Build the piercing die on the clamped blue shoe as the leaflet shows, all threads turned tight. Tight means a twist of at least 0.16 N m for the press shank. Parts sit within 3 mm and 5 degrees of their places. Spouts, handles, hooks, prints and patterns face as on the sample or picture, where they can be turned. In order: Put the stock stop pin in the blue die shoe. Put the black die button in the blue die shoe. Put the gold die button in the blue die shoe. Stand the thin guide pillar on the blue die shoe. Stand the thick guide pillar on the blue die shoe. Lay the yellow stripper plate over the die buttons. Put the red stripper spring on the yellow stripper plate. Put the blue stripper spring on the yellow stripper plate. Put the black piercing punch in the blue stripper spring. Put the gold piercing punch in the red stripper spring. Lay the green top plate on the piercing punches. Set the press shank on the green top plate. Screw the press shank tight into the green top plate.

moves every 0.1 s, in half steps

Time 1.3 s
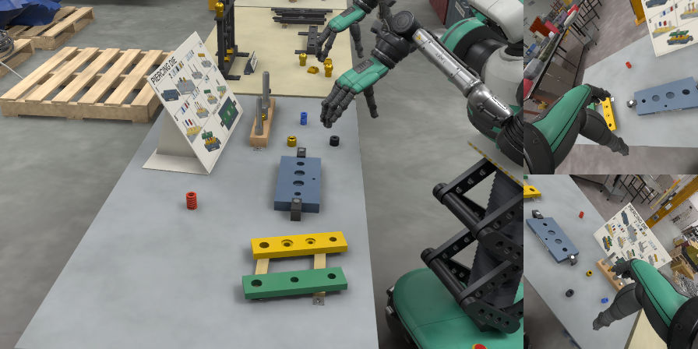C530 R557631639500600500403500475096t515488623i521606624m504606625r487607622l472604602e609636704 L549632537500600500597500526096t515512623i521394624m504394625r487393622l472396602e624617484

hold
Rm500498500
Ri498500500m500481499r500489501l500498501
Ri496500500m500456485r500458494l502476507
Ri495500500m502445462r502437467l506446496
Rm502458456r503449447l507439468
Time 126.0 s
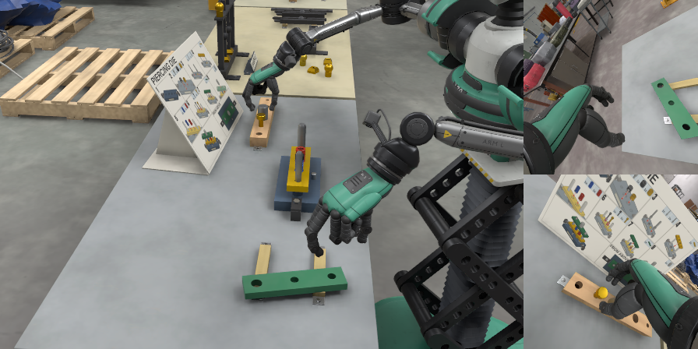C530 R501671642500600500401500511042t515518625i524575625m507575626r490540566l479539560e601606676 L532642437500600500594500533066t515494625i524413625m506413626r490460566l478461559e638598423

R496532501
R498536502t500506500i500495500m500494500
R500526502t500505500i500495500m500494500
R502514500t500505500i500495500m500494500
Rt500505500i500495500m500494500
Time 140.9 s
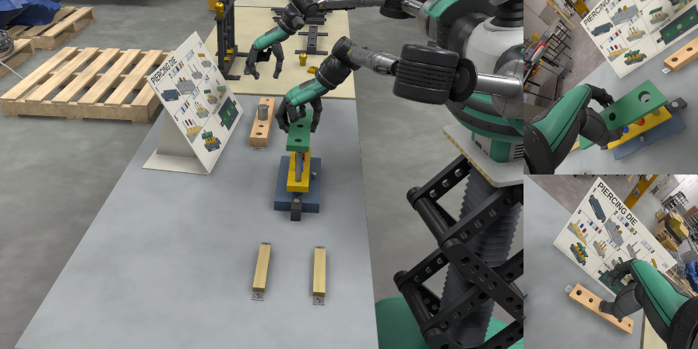C530 R504643635500600500400500506038t515520625i524573625m506573625r490541566l478539560e602602676 L523652565500600500599500489046t515484625i524424626m507423626r490457556l478459551e570586481

hold
hold
hold
hold
hold
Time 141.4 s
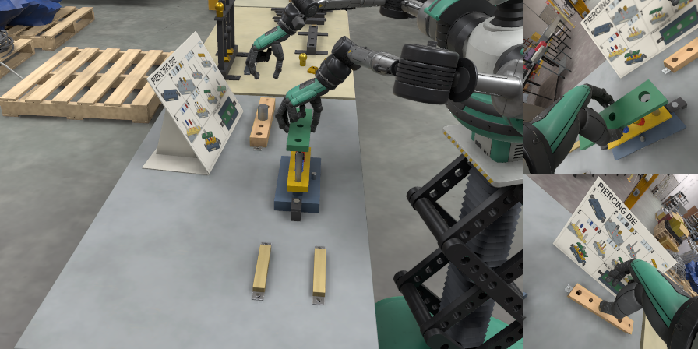C530 R504643635500600500400500506038t515520625i524573625m506573625r490541566l478539560e602602676 L523652565500600500599500489046t515484625i524424626m507423626r490457556l478459551e570586481

L502488498
hold
hold
hold
L506498499498498500500
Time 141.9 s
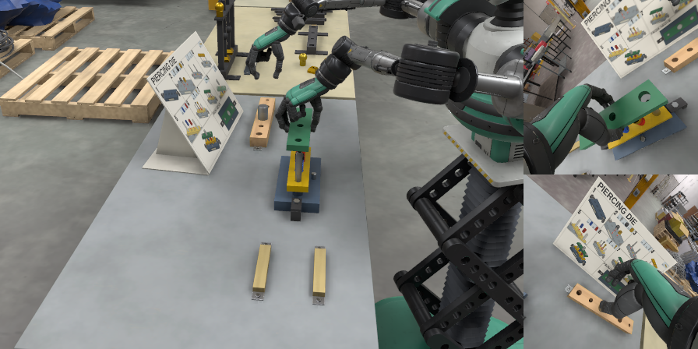C530 R504643635500600500400500506038t515520625i524573625m506573625r490541566l478539560e602602676 L523652564500600500599500489046t515484625i524424626m507423626r490457556l478459551e570586480

L508504500496498501500
L506510499496498501500
L504510501
L502514500
L502516500
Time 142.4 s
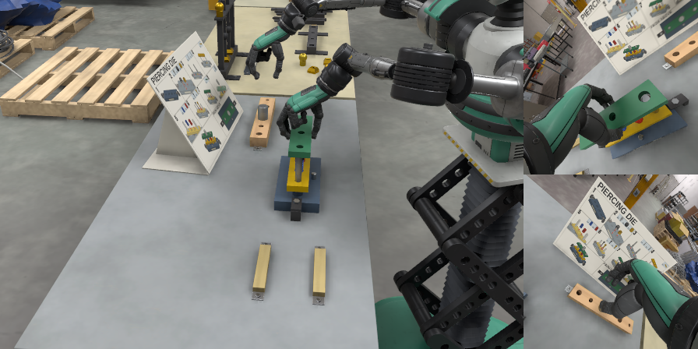C530 R504643635500600500400500506038t515520625i524573625m506573625r490541566l478539560e602602676 L524657564500600498600500490046t515484625i524424626m507423626r490457556l478459551e569588482

L502524498
L502528500e497512505
L502524500e497512505
L502514500e498510502
L502502498e500502500
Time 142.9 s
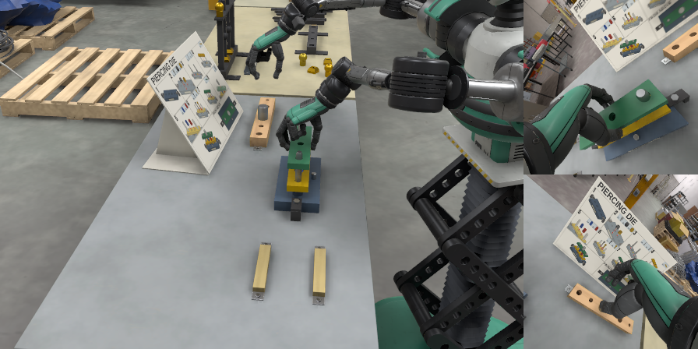C530 R504643635500600500400500506038t515520625i524573625m506573625r490541566l478539560e602602676 L524665564499600498600500490046t515484625i524424626m507423626r490457556l478459551e568592483

L502498498e500500500
Le500500500
R502502500500502500500
hold
hold
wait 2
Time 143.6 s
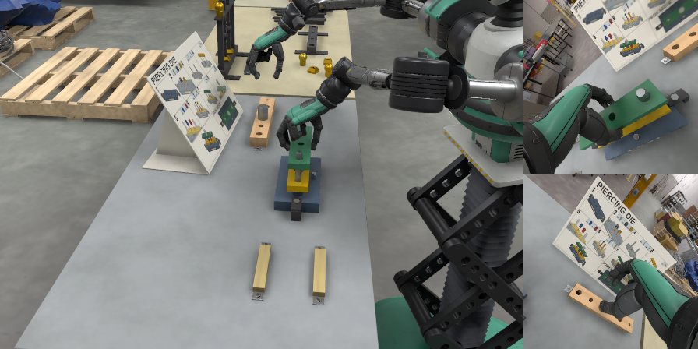C530 R504643635500600500400500507038t515520625i524573625m506573625r490541566l478539560e602602676 L524665564500600498600500490046t516484625i524424626m506423626r490457556l478459551e568592483

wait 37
Lt504463489m499518495
hold
L502502500t502481497i499510499m500509498
L502498500t499500500i500501500m500501500
L502496498t500501500i500499500m500499500
Lt500501500i500499500m500499500
Lt500502500i500498500m500499500
Lt500502500i500498500m500498500
L500498500t500507499i500492499m500492499r500502504l500500502
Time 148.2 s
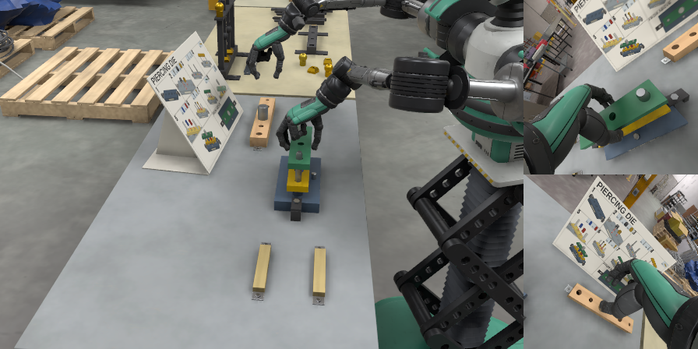C530 R504643635500600500400500507038t515520625i524573625m506573625r490541566l478539560e602602676 L524664564500600498600500490052t515488625i524420626m507420626r490457556l478459551e568592483

Lt500508500i499490500m500489499r500501503l500501503
R499504504t500496499i500505500m500505500 L500490500t500506500i499493500m500493499r500502507l501503504e502488498
R497516516t500493499i500507500m500507500 L500474500t500502500i500499500m500499500l501502505e504478499
R497532532500502500500t500494500 L502452492500498500500i500501500r500500504l500500503
R497548546500504500500 L503434474500494500500r500500502l500500503
